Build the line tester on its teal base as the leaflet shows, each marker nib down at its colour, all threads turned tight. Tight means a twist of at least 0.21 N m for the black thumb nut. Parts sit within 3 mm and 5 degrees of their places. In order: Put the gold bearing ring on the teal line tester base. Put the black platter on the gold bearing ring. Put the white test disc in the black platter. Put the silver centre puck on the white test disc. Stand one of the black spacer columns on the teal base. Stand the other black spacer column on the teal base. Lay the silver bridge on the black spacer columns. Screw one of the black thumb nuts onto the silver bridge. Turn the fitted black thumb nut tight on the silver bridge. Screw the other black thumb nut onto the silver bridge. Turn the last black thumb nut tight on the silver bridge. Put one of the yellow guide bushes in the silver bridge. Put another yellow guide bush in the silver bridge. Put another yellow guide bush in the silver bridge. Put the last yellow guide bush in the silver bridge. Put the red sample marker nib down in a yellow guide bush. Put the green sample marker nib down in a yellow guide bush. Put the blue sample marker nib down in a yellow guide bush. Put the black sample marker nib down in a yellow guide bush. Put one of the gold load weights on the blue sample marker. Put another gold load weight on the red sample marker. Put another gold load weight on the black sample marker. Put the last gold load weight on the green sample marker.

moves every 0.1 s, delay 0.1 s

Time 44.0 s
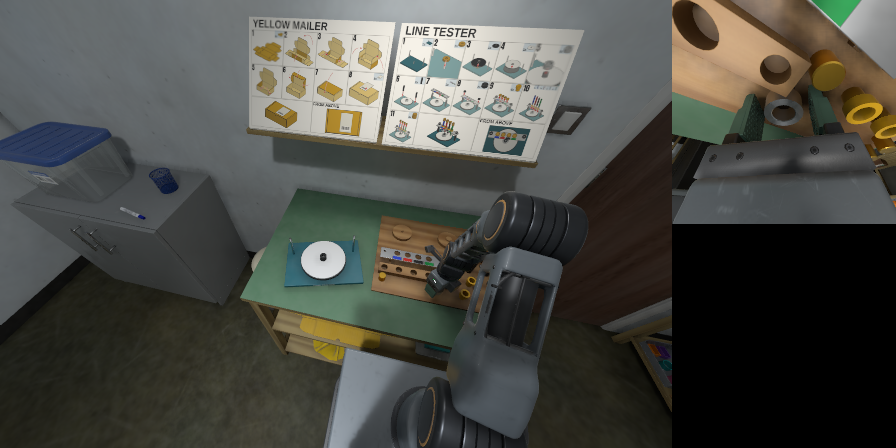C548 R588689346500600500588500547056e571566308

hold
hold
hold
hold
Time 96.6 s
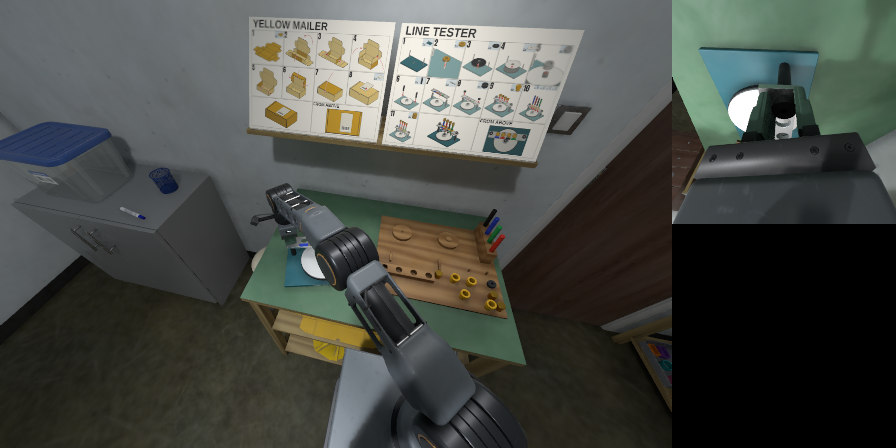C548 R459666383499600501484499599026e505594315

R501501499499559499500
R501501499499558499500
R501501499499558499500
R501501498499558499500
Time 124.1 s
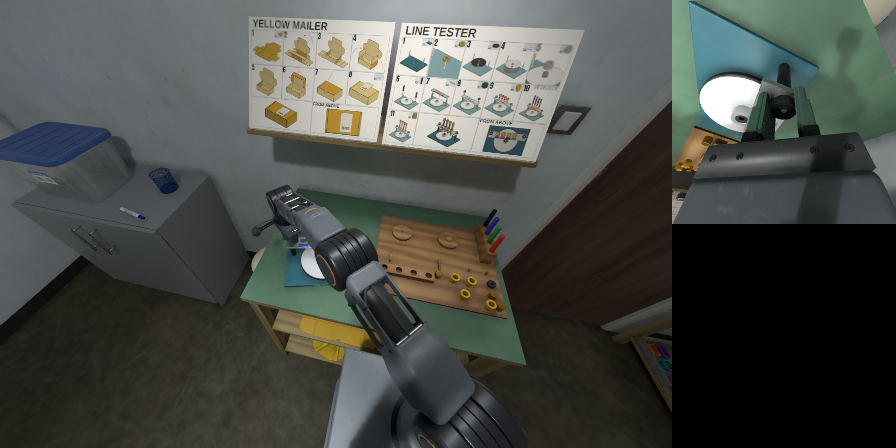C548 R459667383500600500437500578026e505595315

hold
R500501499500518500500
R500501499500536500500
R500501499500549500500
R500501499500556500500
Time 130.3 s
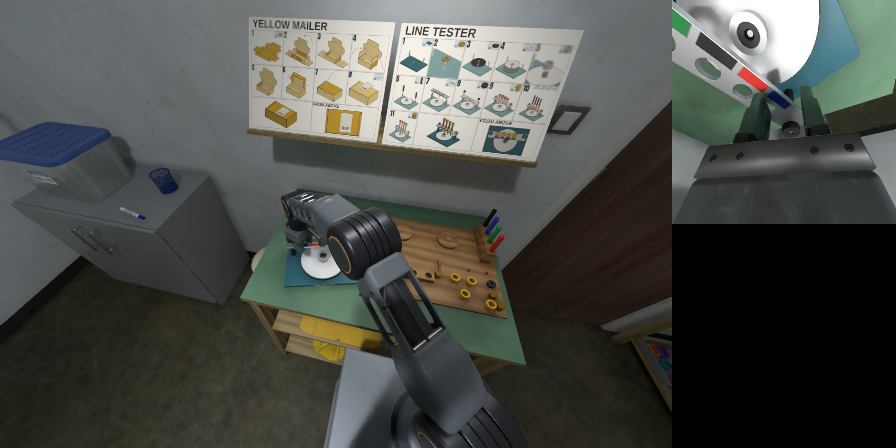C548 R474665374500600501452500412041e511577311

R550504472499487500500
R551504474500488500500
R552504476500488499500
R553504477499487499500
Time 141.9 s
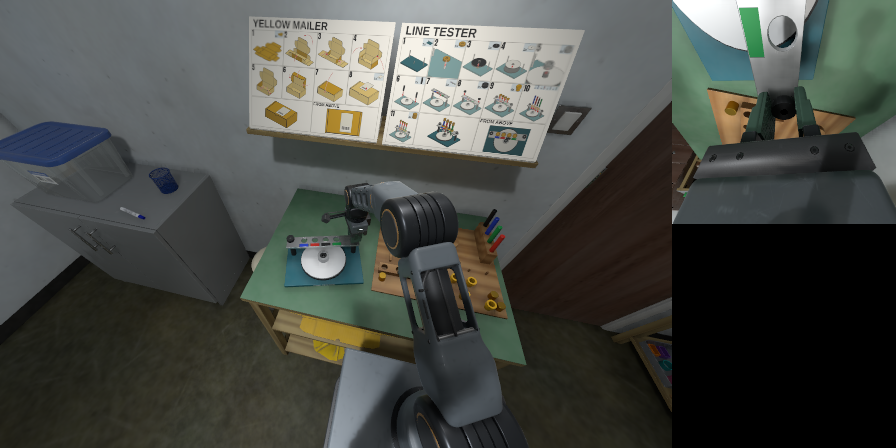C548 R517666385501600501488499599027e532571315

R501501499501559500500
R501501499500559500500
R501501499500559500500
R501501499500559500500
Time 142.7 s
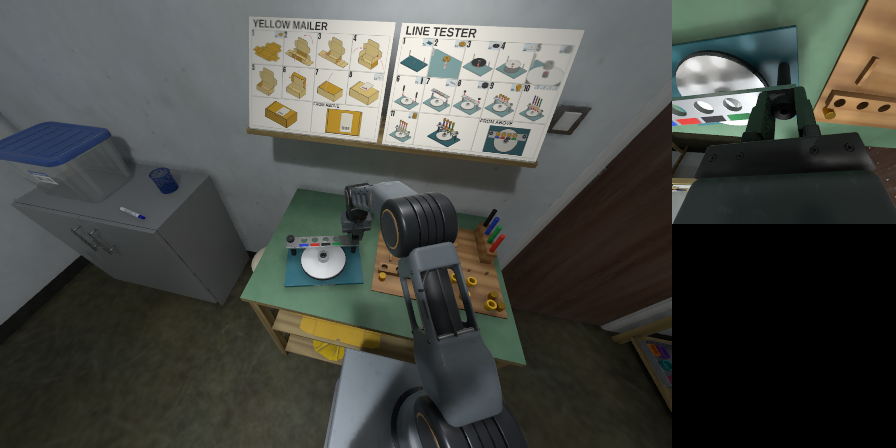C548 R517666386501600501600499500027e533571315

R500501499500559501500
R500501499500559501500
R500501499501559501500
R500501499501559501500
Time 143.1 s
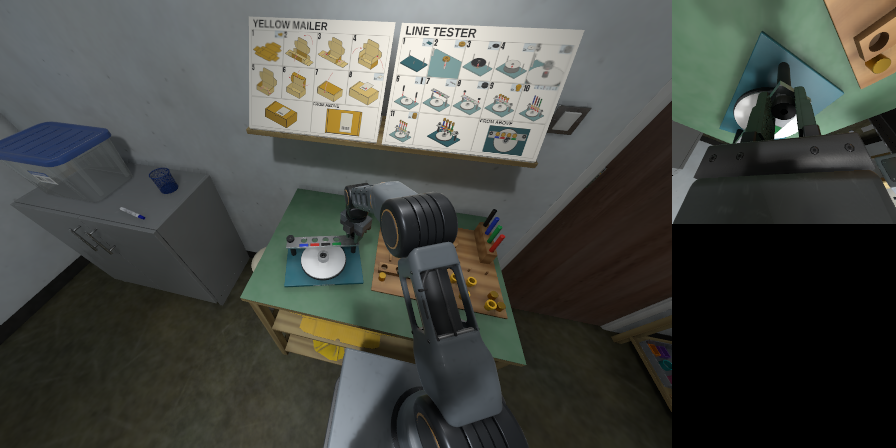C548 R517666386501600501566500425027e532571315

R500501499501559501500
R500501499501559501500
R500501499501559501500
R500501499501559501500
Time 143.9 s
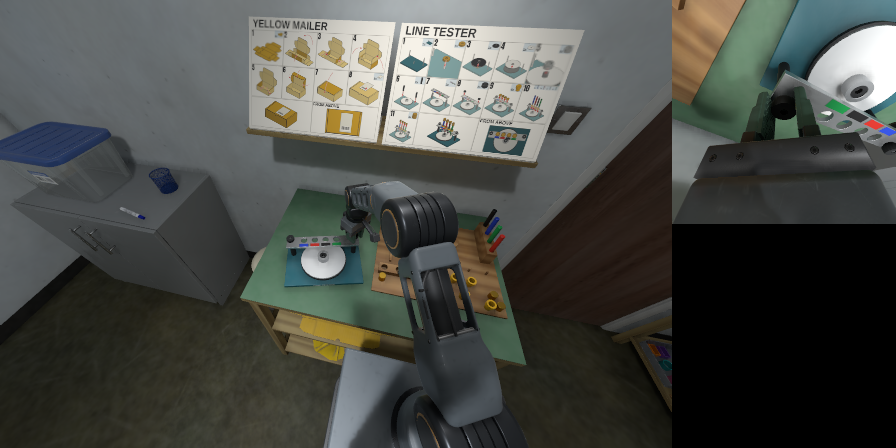C548 R517666385500600501421501438027e533571315

hold
R500500499500502500500
hold
hold
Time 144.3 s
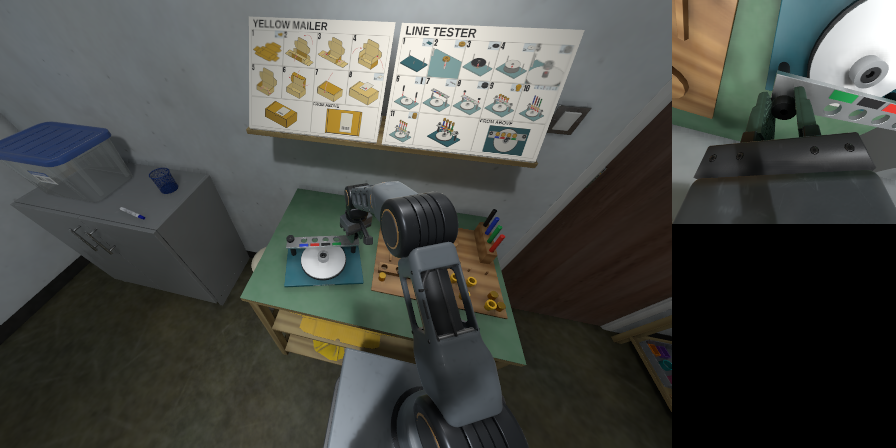C548 R517666385501600502412501452027e532571315

R500501499500500500510
R500501499500500500507
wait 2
R500500500
hold
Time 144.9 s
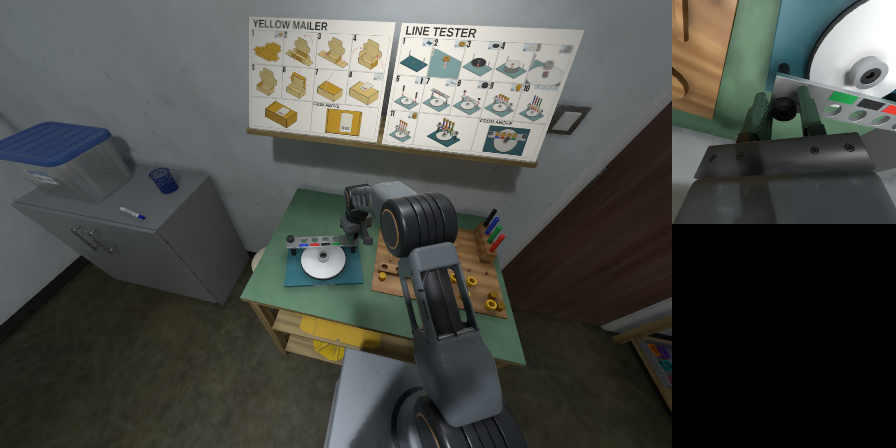C548 R517667385501600501412501452034e532571315

R500499500500497500500
R500499500500482500500
R500500500500466500500
R500500500500453500500
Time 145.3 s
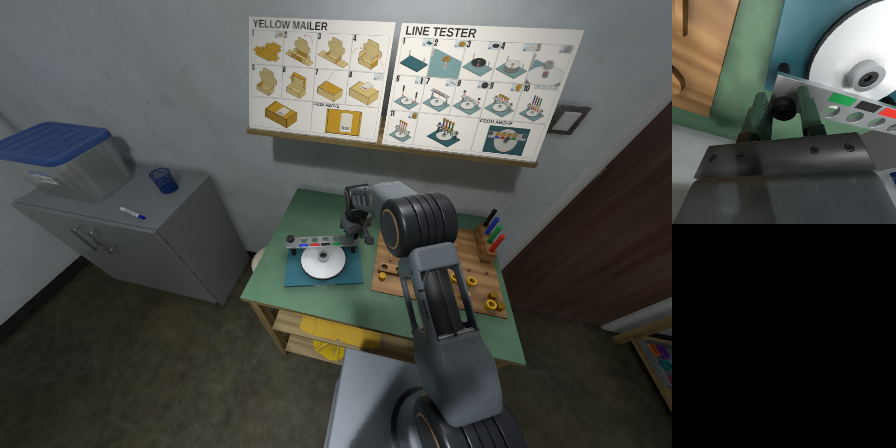C548 R517666385501600501418501443034e532571315

R500500500500445500500
R500500500500442500500
R501500500500442499500
R501500500500442499500
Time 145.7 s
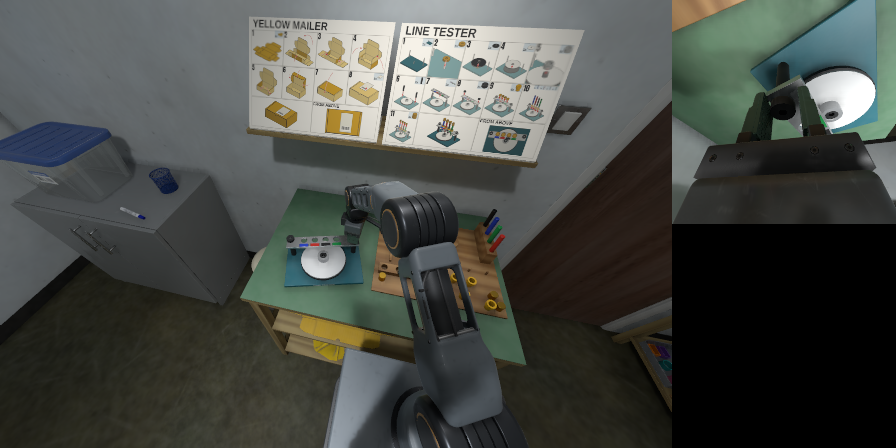C548 R517667385500600502479502402034e532571315

R500500500500441500500
R500500500500441500500
R500500500500442499500
R500500500500442499500
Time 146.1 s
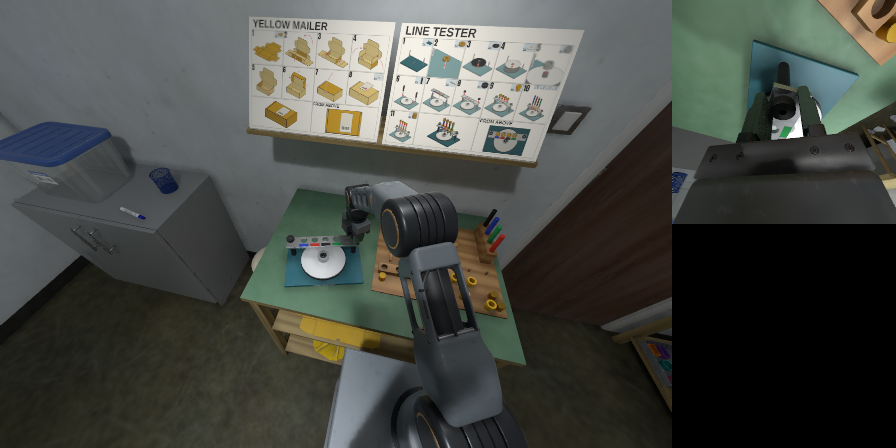C548 R517667385500600502559501419034e533571315

R500500500500441500500
R500500500500441500500
R500500500500442499500
R500500500500442499500
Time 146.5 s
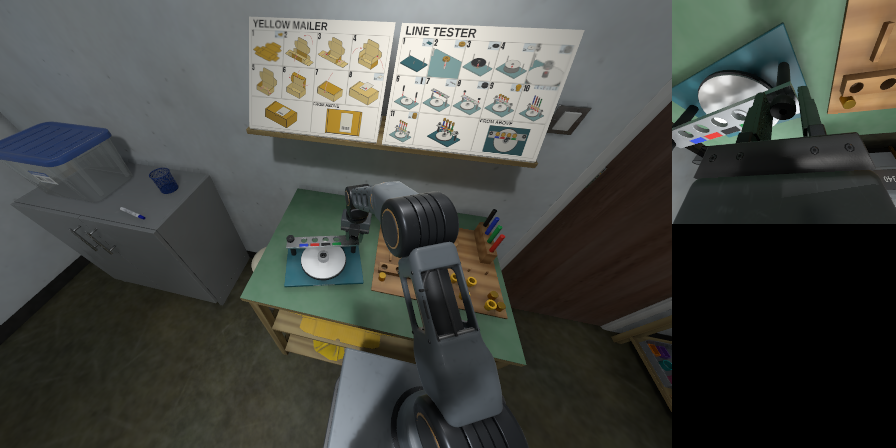C548 R517667385500600502600500491034e533571315

R500500500500442499500
R500500500500441499500
R500499500500442499500
R500500500499442500500
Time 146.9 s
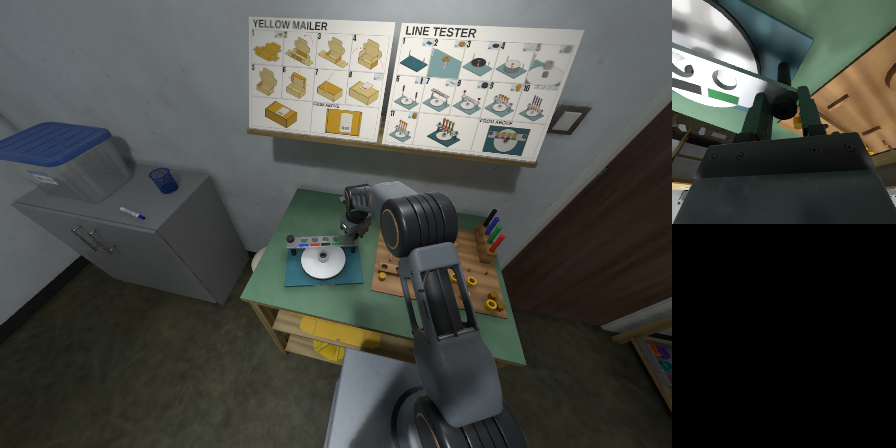C548 R517667385501600502573498568034e532571315

R501500500499442500500
R501500500500441499500
R500499500501442499500
R499500500500442500500
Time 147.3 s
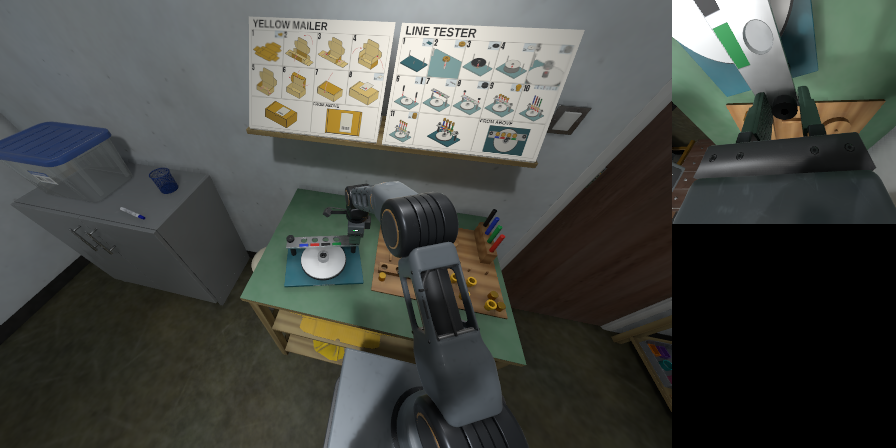C548 R517667385501600501497499600034e532571315

R500500500500441500500
R501500500500441500500
R500500500500442499500
R500500500500448499500
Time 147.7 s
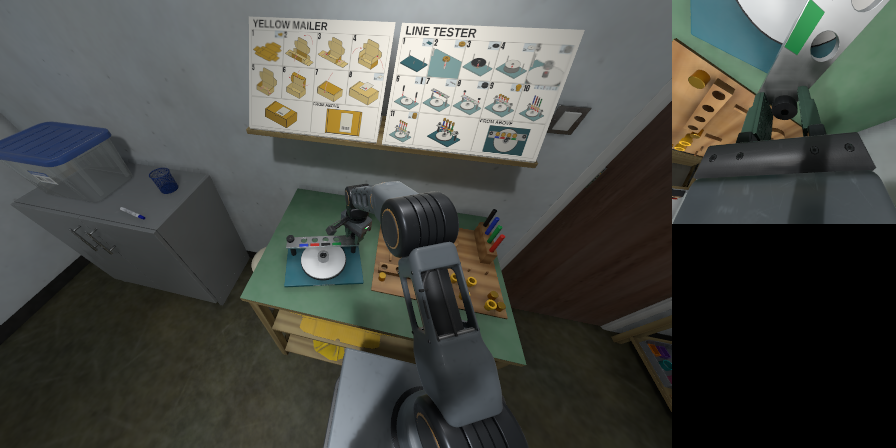C548 R517666385500600502423499564034e533571315

R500500500500456500482
R500500500500473500500
R500500500
hold
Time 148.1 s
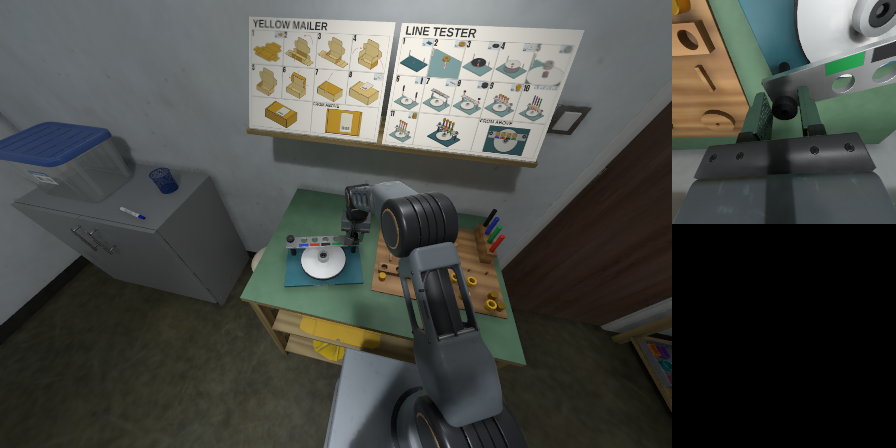C548 R517667385500600502400500507034e532571315

hold
hold
hold
hold
R500500500500518500500
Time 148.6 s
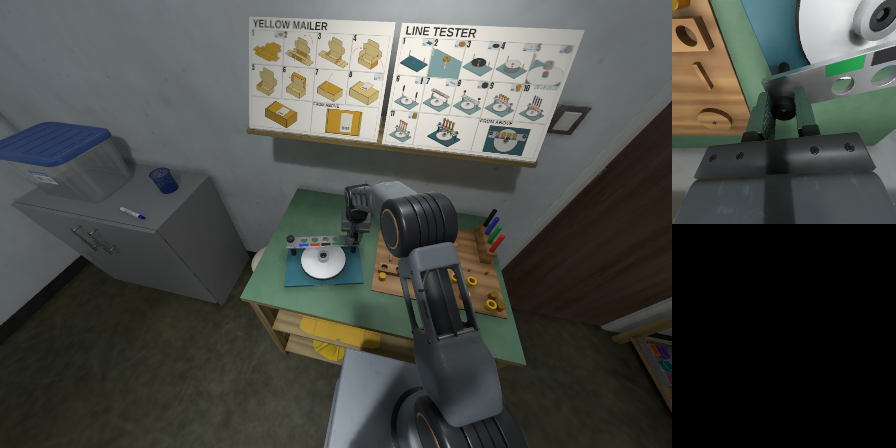C548 R517667385500600502400500506026e532571315

R500500500500536500500
R500500500500549501500
R501500500500554501500
R501500500500558501500
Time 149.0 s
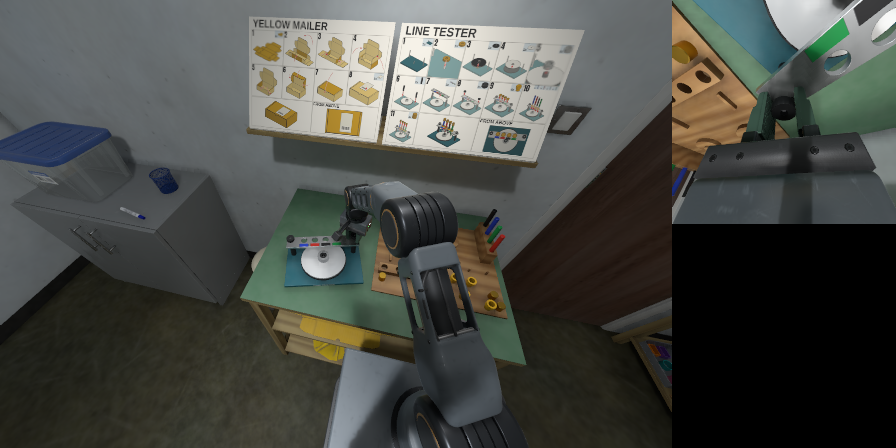C548 R517667385501600501417500556026e532571315

R501500499500558501500
R501500499500558501500
R501500499500559500500
R501500499500559500500
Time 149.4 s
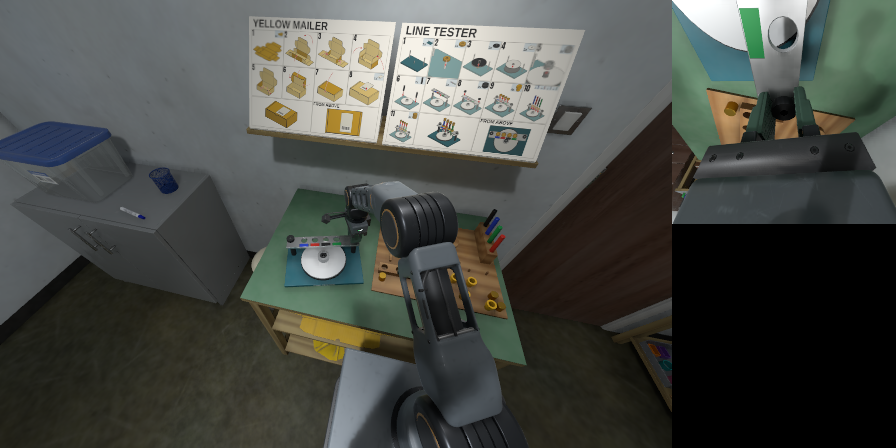C548 R517667385500600501487499599026e533571315

R501500499501559500500
R501500499501558500500
R501500499500558501500
R501500499500558501500
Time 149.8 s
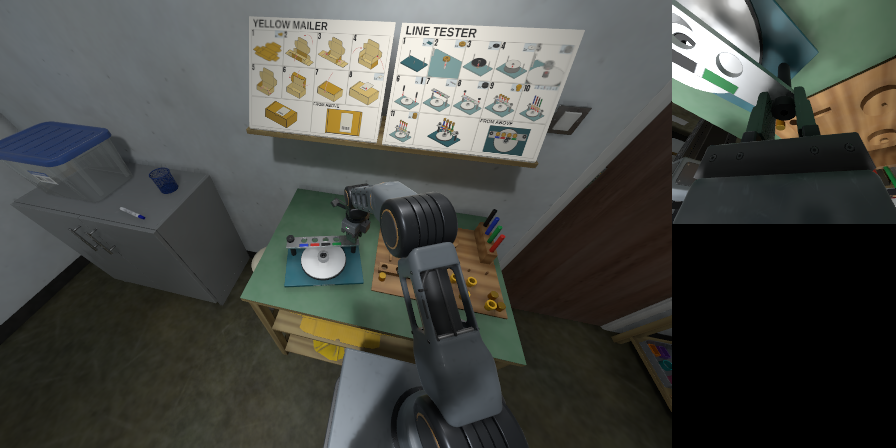C548 R517667386501600502566498575026e532571315

R501500499500558500500
R501500498500558500500
R501500498500559501500
R501500498500559501500
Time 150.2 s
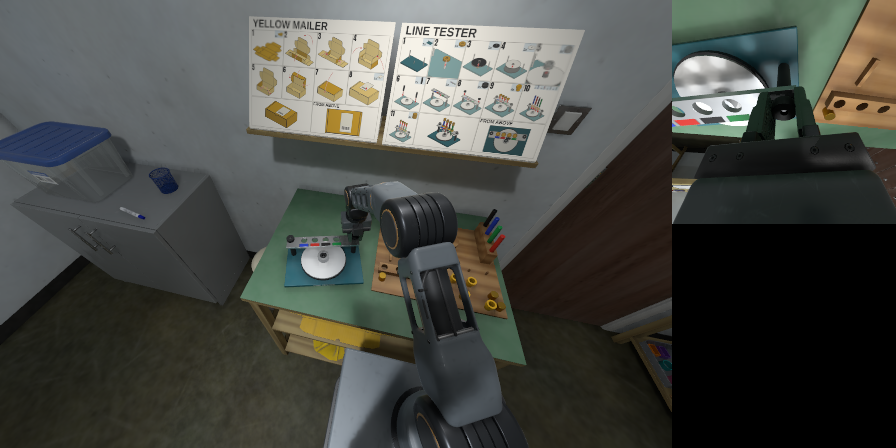C548 R517667386501600501600499501026e532571315

R500500498500559501500
R500500498500559501500
R500500498501558501500
R500500499501558501500
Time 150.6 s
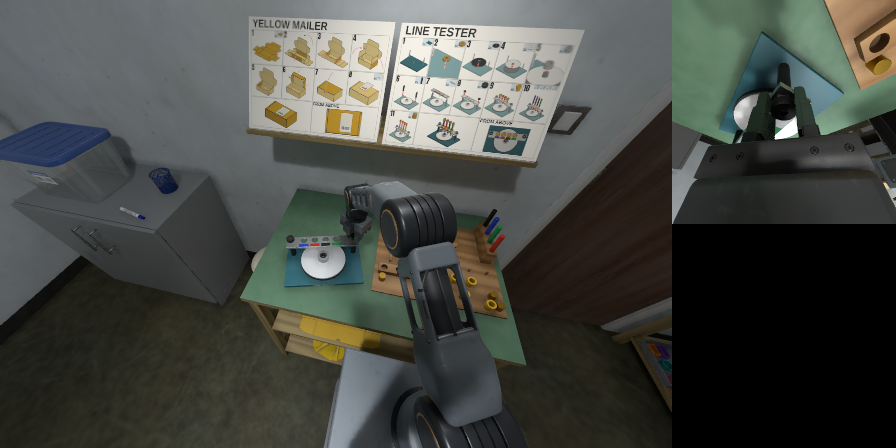C548 R517667385501600501567500426026e532571315

R500500499501559501500
R500500499501559501500
R500500499501558501500
R500500499501558501500
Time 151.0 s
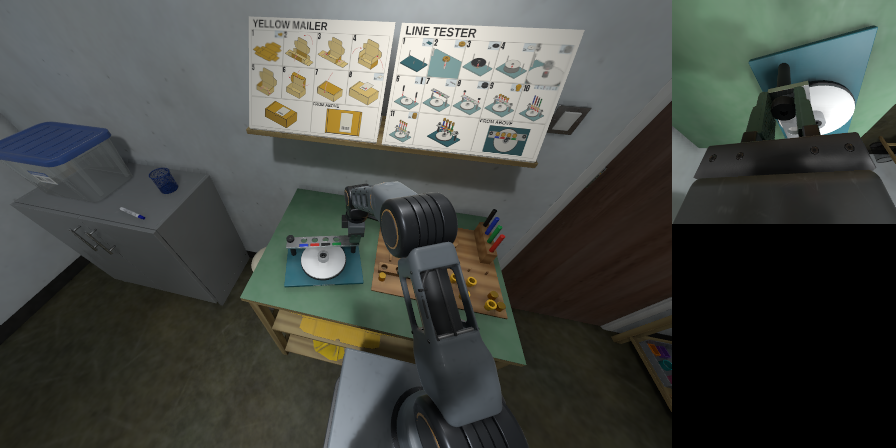C548 R517667385501600501488501401026e532571315

R500500499500557500500
R500500499500552500500
R500500499500544500500
R500500499500527500500
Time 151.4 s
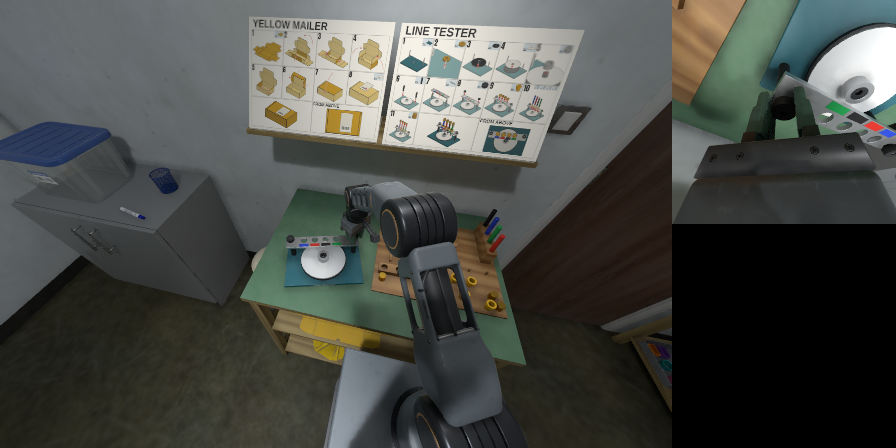C548 R517667385501600501422501438026e532571315

R500500499500511500500
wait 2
R500500499500499500510
R500500499500499500508
hold
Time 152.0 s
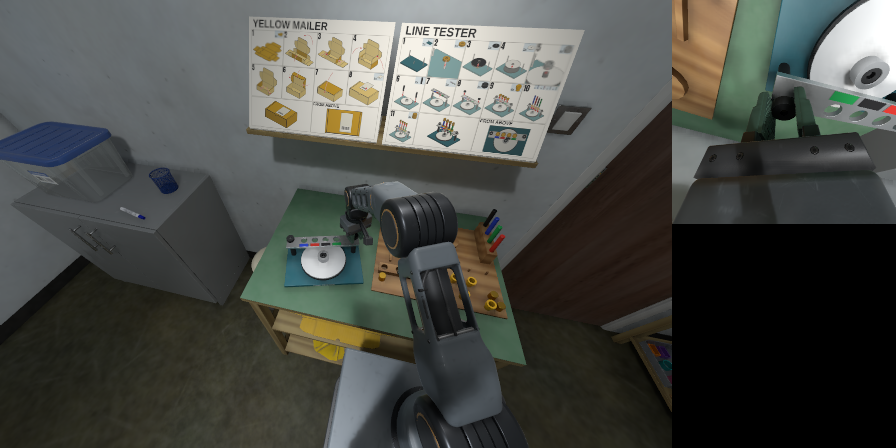C548 R517667385501600501413501452026e532571315

hold
hold
hold
R500500501500497500500
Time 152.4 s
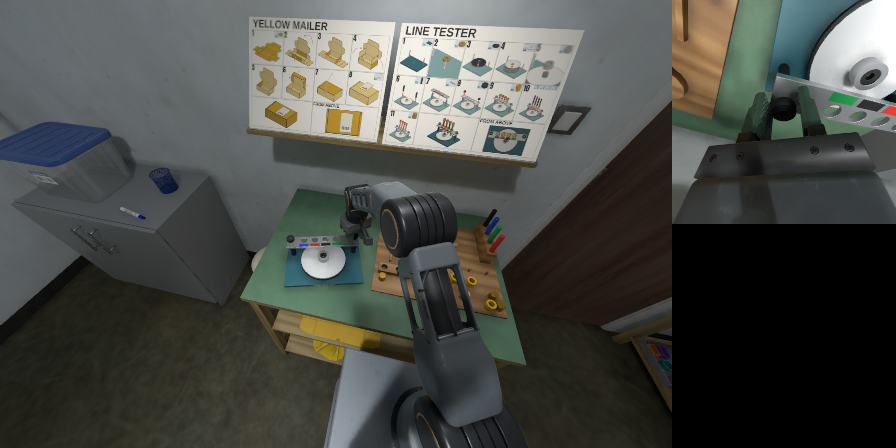C548 R517667385501600501413501451034e532571315

R500500500500482500500
R500500500500465500500
R500500500500452500500
R500500500500446500500
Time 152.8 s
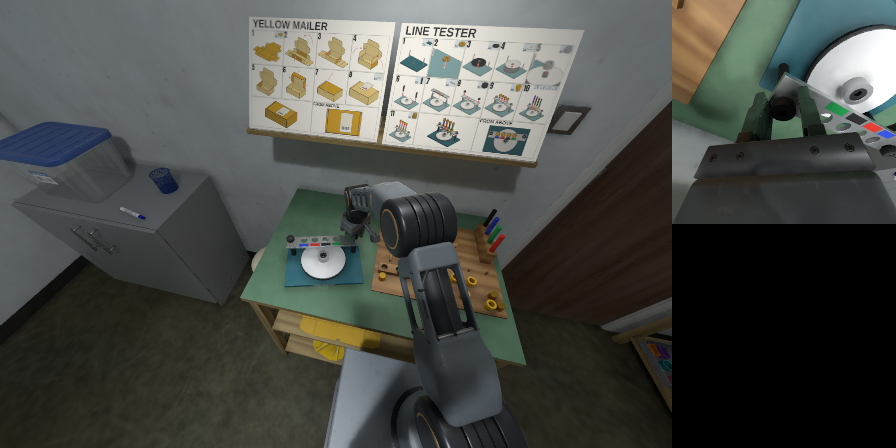C548 R517667385501600502434502425034e532571315

R500500500500443500500
R501500500500442500500
R501500500500441499500
R500500500500441499500
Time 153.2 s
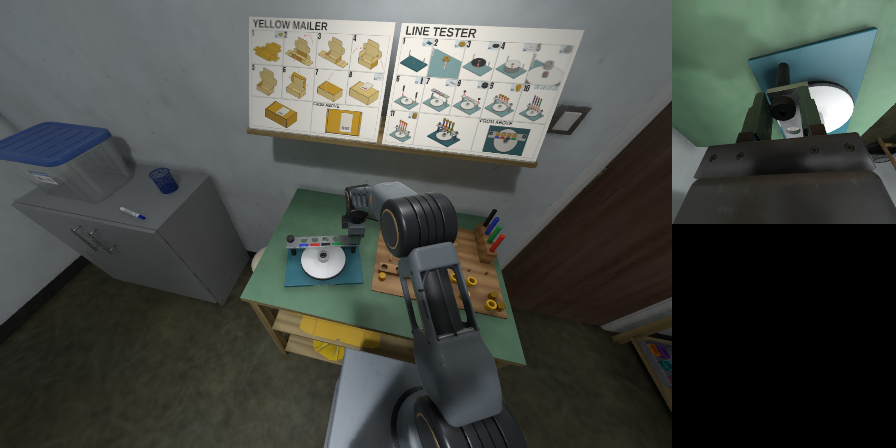C548 R517667385500600502511502401034e532571315

R499500500500442500500
R500500500500442500500
R501500500500441499500
R500500500500442499500
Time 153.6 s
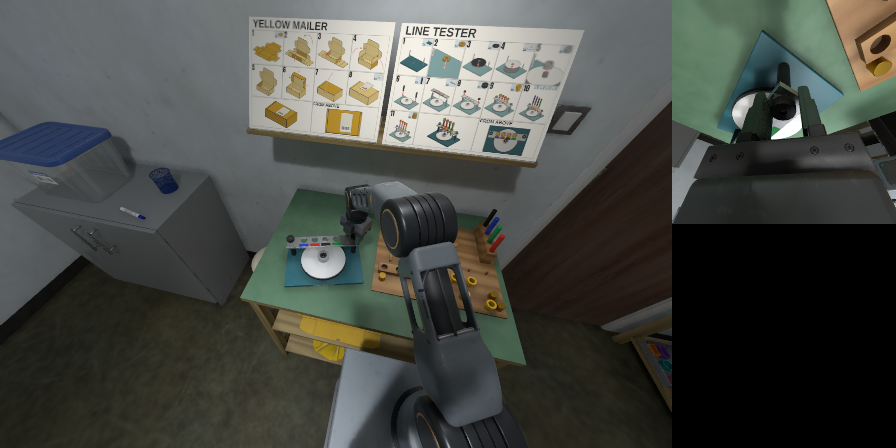C548 R517667385500600502582501442034e532571315

R500500500500442499500
R500500500499441500500
R500500500499441500500
R500500500500442499500
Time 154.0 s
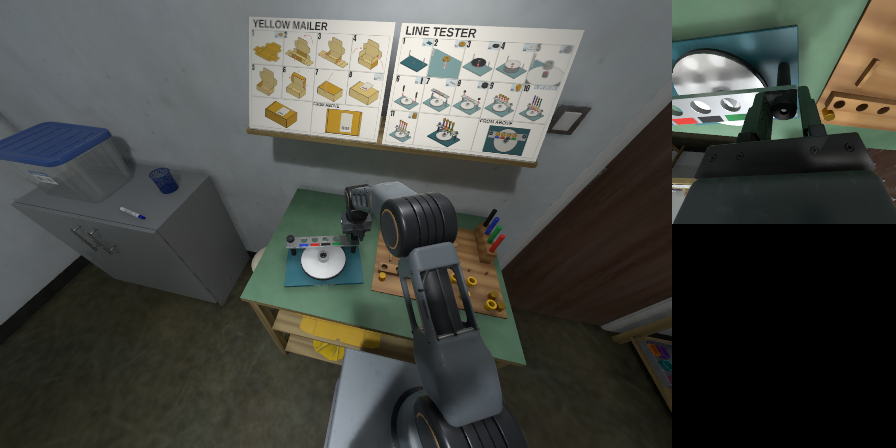C548 R517667385500600501597499523034e532571315

R500500500501442499500
R500499500500442500500
R500500500499441500500
R501500500500442499500
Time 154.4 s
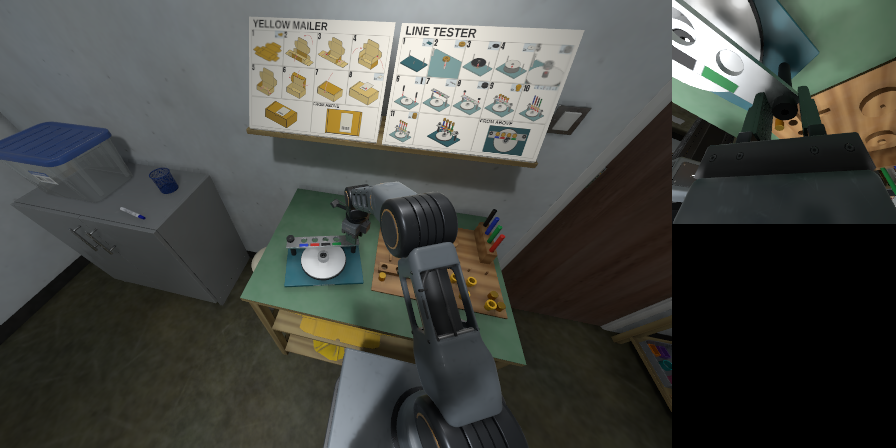C548 R517667385500600502547499588034e532571315

R500500500500442499500
R500499500500441500500
R500500500500442500500
R500500500500442500500
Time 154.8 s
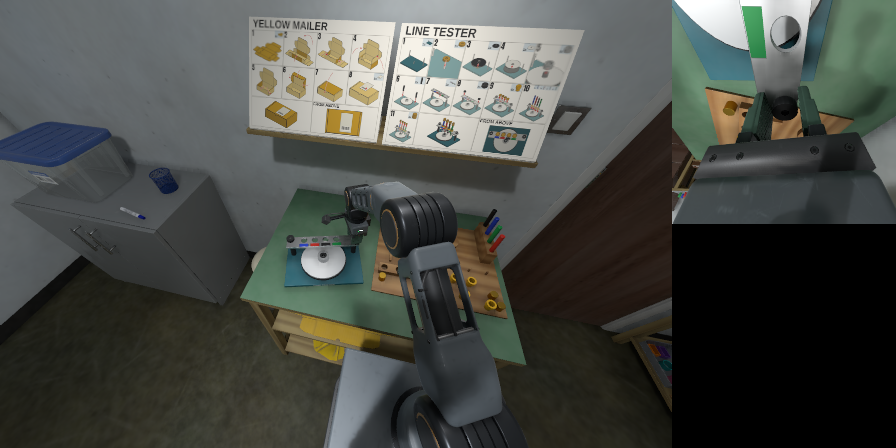C548 R517667385500600501465499594034e532571315

R500500500500441499500
R500500500500443499500
R500500500500448500500
R500500500500456500482
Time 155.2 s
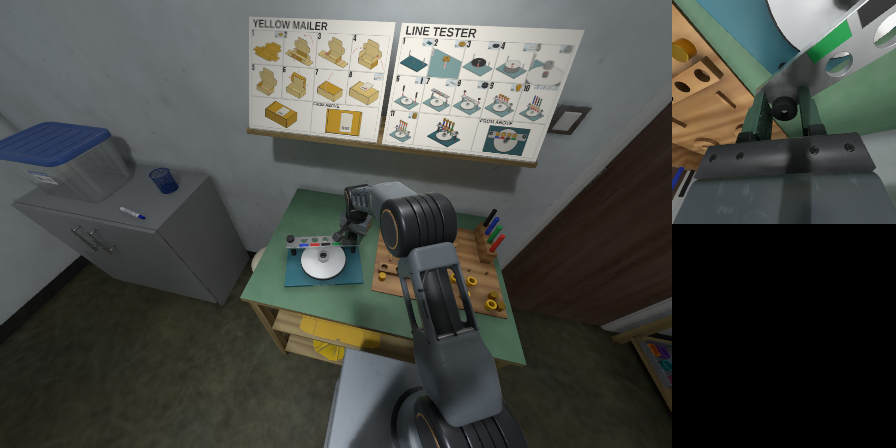C548 R517667385501600502407500537034e532571315

R501500500500473500500
hold
hold
R500500500500500500500
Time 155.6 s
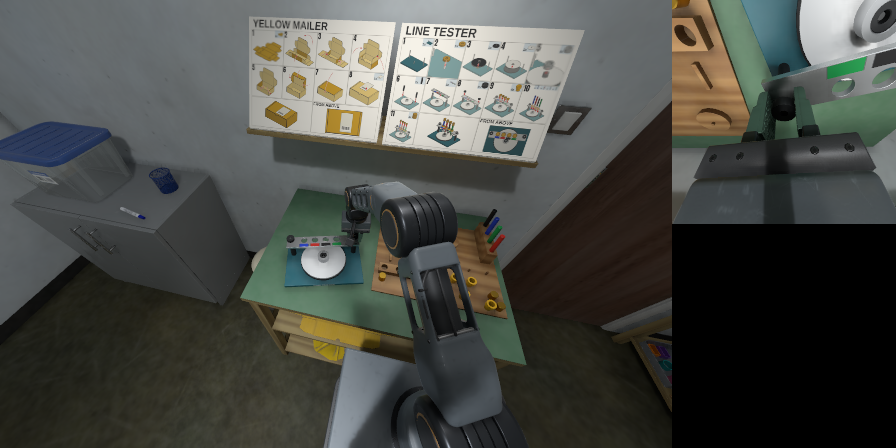C548 R517667385500600502400500505025e532571315

hold
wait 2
R500500500500518500500
R500500500500536500500
R501500500500549501500
